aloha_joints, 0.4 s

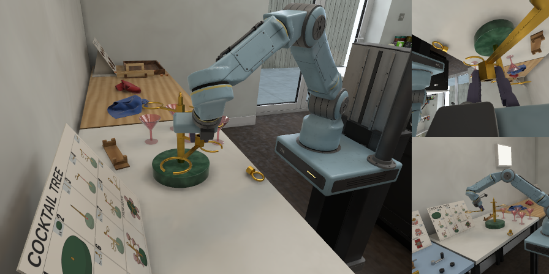R joints -27 44 -3 73 -55 102 -77, 593 159 218, -13 -53 -84, 97 -23 0, 24. Torso joints 515. Camera 797 760 524, -30 -85 -43, -95 31 3
[-0.470, 0.766, -0.059, 1.277, -0.959, 1.781, -1.352, 0.33, 0.515]

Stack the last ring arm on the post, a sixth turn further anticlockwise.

[-0.333, 0.733, -0.191, 1.119, -0.993, 2.136, -1.478, 0.00, 0.515]
